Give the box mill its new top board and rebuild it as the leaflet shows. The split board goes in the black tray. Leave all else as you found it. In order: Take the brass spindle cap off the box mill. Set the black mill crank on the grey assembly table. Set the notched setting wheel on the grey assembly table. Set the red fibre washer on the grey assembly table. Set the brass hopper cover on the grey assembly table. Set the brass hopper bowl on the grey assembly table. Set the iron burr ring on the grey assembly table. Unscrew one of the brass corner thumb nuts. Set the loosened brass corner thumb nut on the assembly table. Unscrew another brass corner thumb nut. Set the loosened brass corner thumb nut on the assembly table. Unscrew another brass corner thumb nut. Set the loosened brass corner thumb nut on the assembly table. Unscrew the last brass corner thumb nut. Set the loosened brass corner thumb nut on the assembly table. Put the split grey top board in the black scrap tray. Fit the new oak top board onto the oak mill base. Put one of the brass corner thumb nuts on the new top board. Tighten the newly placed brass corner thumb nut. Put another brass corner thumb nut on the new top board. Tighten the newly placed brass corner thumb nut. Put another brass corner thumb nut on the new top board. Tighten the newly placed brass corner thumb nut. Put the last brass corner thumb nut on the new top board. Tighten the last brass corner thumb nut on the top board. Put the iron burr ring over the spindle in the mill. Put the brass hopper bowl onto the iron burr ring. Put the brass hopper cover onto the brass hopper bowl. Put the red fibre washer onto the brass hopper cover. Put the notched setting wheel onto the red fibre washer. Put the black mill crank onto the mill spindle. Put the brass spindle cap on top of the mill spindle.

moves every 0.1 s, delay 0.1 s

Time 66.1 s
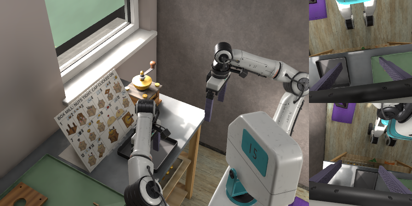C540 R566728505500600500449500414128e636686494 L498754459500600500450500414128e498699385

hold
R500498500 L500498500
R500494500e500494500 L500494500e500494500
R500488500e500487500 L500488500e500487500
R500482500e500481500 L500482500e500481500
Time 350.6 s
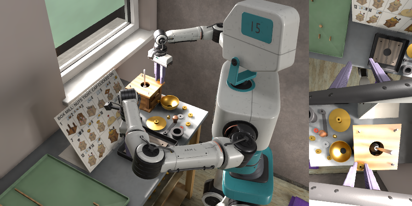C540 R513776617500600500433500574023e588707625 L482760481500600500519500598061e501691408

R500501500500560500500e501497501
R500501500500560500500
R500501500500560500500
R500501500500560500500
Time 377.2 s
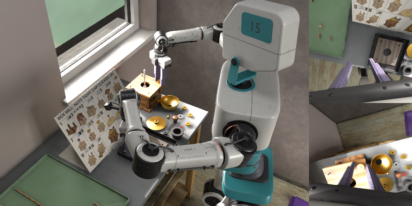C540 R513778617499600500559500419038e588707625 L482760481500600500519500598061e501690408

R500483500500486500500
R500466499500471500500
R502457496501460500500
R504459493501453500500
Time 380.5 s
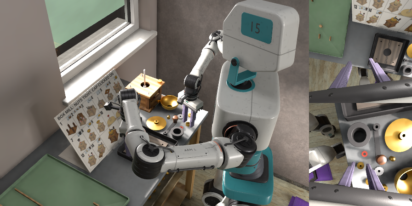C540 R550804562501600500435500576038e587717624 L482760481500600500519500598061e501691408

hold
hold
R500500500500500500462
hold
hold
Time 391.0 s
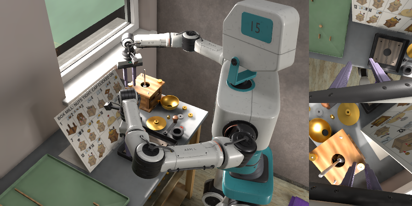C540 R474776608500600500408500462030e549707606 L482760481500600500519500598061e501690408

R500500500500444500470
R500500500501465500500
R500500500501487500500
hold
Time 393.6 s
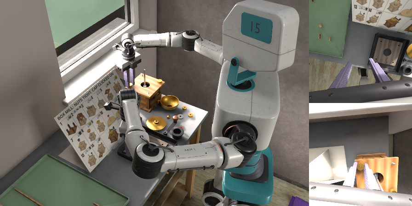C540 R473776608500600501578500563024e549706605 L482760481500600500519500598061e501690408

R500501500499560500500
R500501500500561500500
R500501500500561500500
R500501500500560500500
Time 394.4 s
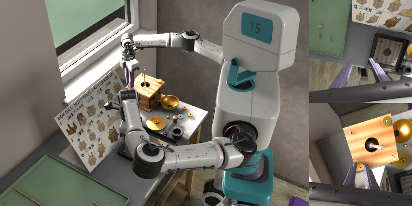C540 R474776608500600500550500413025e548707605 L482760481500600500519500598061e501690408

R500500500500502500500
hold
hold
hold
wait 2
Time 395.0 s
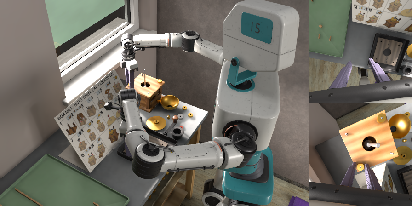C540 R474777608500600500545500411031e548707605 L482760481500600500519500598061e501690408

R500500500500475500500
R500500500500450500500
R500500500500441500500
R500500500500440500500
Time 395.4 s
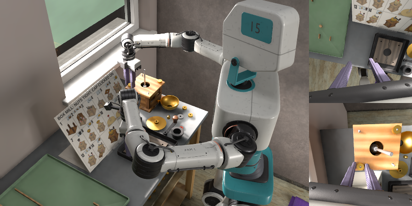C540 R474777608500600500581500441031e548707605 L482760481500600500519500598061e501690408

R500500500500440500500
R500500500500440500500
R500500500500440500500
R500500500500440500500
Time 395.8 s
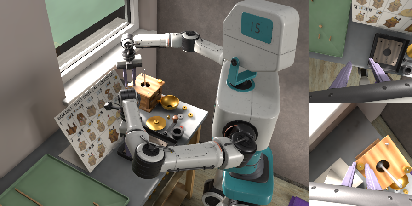C540 R474777608500600500596500527031e549707605 L482760481500600500519500598061e501690408

R500500500500440500500
R500500500500440500500
R500500500500440500500
R500500500500440500500e501496501
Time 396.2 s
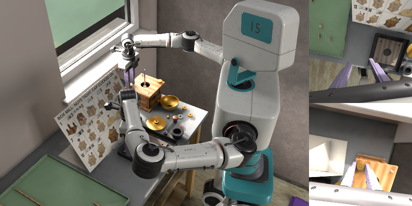C540 R474777608500600500549500587031e549707605 L482760481500600500519500598061e501690408

R500500500500440500500
R499500500500440500500
R500500500500440500500
R500500500500440500500
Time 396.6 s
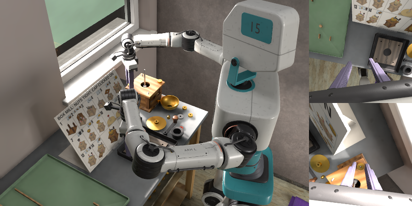C540 R474777608500600500452500588031e549707605 L482760481500600500519500598061e501690408

R500500500500440500500
R500500500500440500500
R500500500500440500500
R500500500500440500500
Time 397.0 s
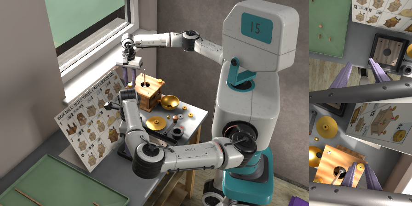C540 R474777608500600500401500517031e549707605 L482760481500600500519500598061e501690408

R500500500500440500500
R500500500500440500500
R500500500500440500500
R500500500500444500469
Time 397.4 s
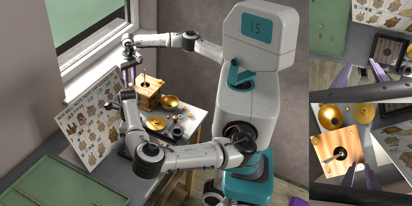C540 R474777608500600500425499433031e549707605 L482760481500600500519500598061e501690408

R500500500501465500500
R500500500501487500500
hold
hold
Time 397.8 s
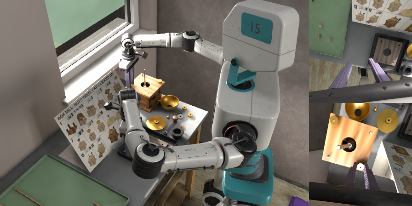C540 R474777608500600500460500408023e549707605 L482760481500600500519500598061e501690408

hold
R500500500500525500500
R500500500500550500500
R500500500500559500500
R500500500500560500500
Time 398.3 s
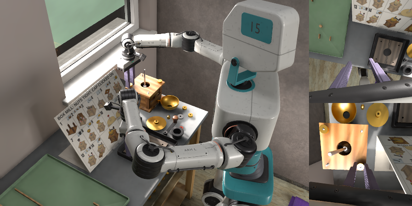C540 R474777608500600500430500429023e549707605 L482760481500600500519500598061e501690408

R500500500499560500500
R500500500499560500500e499497500
R500500500500560500500
R500500500500560500500
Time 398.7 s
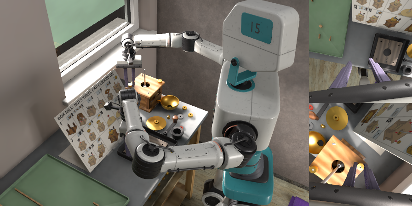C540 R474777608500600500401500510023e549707605 L482760481500600500519500598061e501690408

R500500500500560500500
R500500500499560500500
R500500500499560500500
R500500500500561500500
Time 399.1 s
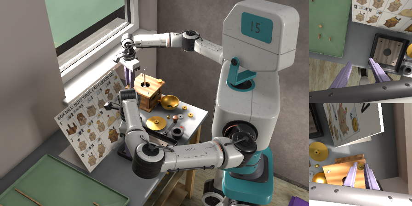C540 R474777608500600500446500584023e549707605 L482760481500600500519500598061e501690408

R500500500500561500500
R500500500499560500500
R500500500499560500500
R500500500500560500500
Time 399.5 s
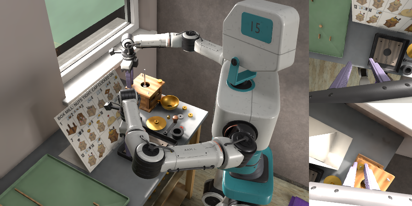C540 R474777608500600500533500595023e549707605 L482760481500600500519500598061e501690408

R500500500500560500500
R500501500500560500500
R500501500500560500500e500497500
R500501500500560500500
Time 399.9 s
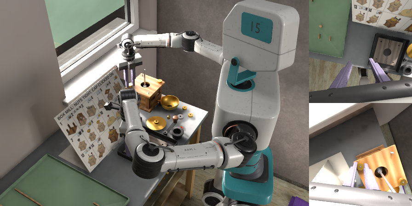C540 R474777608500600500594500533023e549707605 L482760481500600500519500598061e501690408

R500501500499560500500
R500501500499560500500
R500501500500560500500
R500501500500556500510
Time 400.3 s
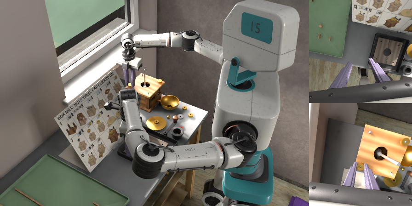C540 R474777608500600500585500447023e549707605 L482760481500600500519500598061e501690408

R500501500500535500508
R500501500500513500500
R500500500
hold
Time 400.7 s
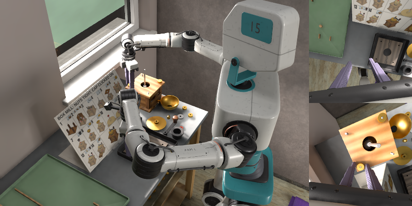C540 R474777608500600500545500411033e549707605 L482760481500600500519500598061e501690408

hold
hold
hold
R500500500500475500500
R500500500500450500500
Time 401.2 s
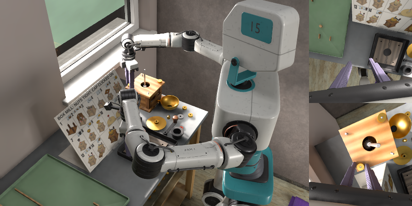C540 R474777608500600500546500411031e549707605 L482760481500600500519500598061e501690408

R500500500500441500500
R500500500500440500500
R500500500501440500500
R500500500501440500500
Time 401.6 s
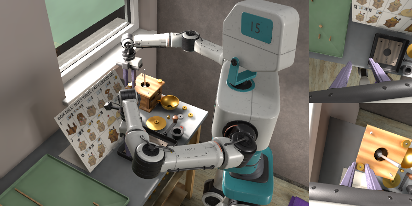C540 R474777608500600500596500472031e549707605 L482760481500600500519500598061e501690408

R500500500500440500500
R500501500500440500500
R500501500500440500500
R500500500500440500500
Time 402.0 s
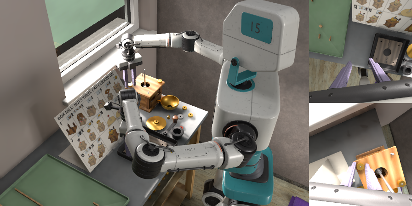C540 R474777608500600500582500557031e549707605 L482760481500600500519500598061e501690408

R500500500500440500500
R500500500500440500500
R500500500500440500500
R500500500500440500500
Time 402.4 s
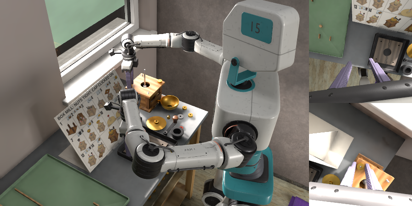C540 R474777608500600500506500600031e549708605 L482760481500600500519500598061e501690408

R500500500500440500500
R500500500500440500500
R500500500500440500500
R500500500500440500500
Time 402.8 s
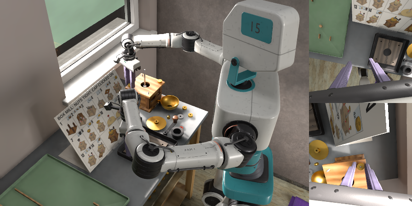C540 R474777608500600500426500567031e549708605 L482760481500600500519500598061e501690408

R500500500500440500500e499496500
R500500500500440500500
R500499500500440500500
R500500500500440500500
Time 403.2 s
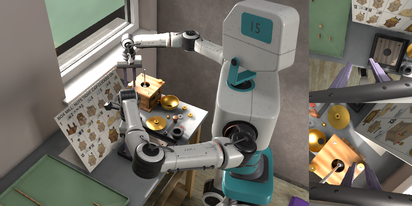C540 R474777608500600500401500483031e549707605 L482760481500600500519500598061e501690408

R500500500500440500500
R500500500500444500469
R500500500500465500500
R500500500500487500500
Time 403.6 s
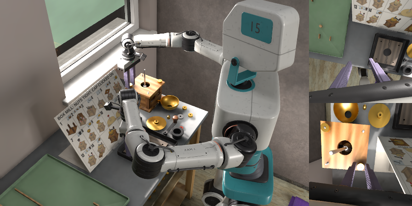C540 R474777608500600500450500414031e549707605 L482760481500600500519500598061e501690408

hold
hold
hold
hold
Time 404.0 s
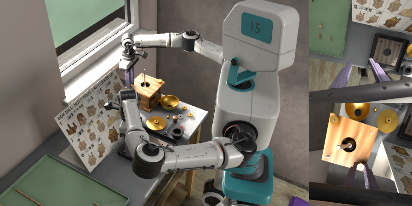C540 R474777608500600499460499408023e549707605 L482760481500600500519500598061e501690408

hold
R500500500500525500500
R500500500500550500500
R500500500500559499500
R500500500500560499500
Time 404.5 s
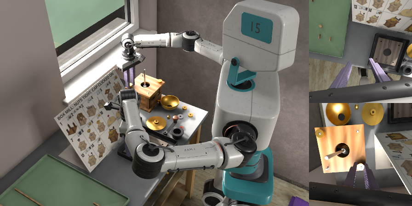C540 R474777608500600500423500437023e549707605 L482760481500600500519500598061e501690408

R500500500500560500500
R500500500500560500500
R500500500500560500500
R500500500500560500500
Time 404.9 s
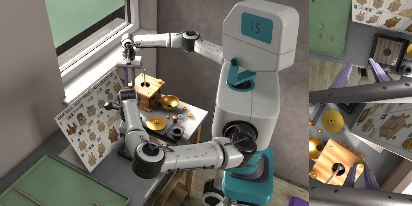C540 R474777608500600500402500521023e549707605 L482760481500600500519500598061e501690408

R500500500500560500500
R500500500500560500500
R500500500500560500500e500497500
R500500500499560500500
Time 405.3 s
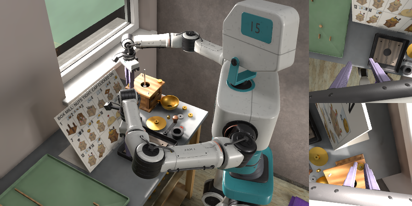C540 R473777608500600500446499584023e549708605 L482760481500600500519500598061e501690408

R501500500499560500500
R501500500499561500500
R501500500499561500500
R500501500499560500500
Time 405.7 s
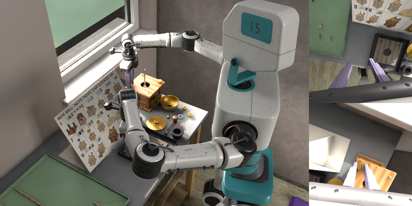C540 R473777608500600501543500590023e549707605 L482760481500600500519500598061e501690408

R500501500499560500500
R500501500499560500500
R500501500499560500500
R500501500500560500500
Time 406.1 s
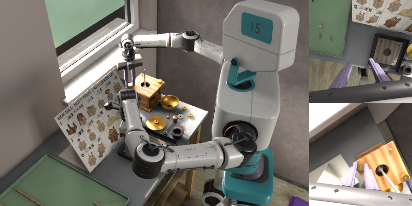C540 R474777608500600500597500523023e549707605 L482760481500600500519500598061e501690408

R500501500500560500500
R500501500500560500500
R500501500500560500500e501496501
R500501500500556500510
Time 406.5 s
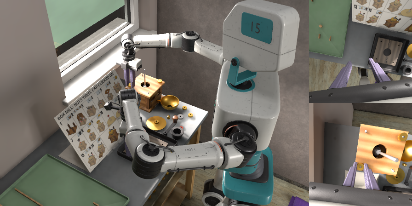C540 R474777608500600500578500438023e549708605 L482760481500600500519500598061e501690408

R500501500500535500508
R500501500500513500500
hold
hold
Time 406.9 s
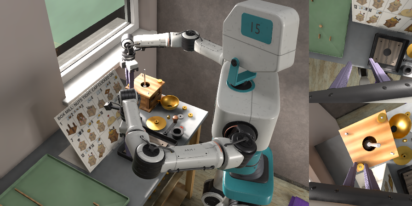C540 R474777608500600500545500411032e548706605 L482760481500600500519500598061e501691408

hold
R500499500
hold
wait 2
R500500500500475500500
